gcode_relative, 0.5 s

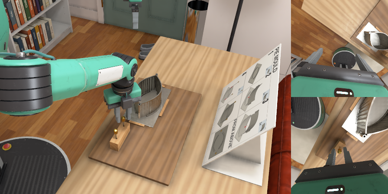R 571 -164 894, -1 -3 -100, 93 36 -2, 26. L 621 230 1049, 0 0 -100, 0 -100 0, 110. Camera 586 -865 1637, 6 73 -68, 100 -6 3

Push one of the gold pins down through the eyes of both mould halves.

T1 G91 G1 X0.0 Y0.2 Z-0.9 A0.3 B-0.2 C0.0 S0.0
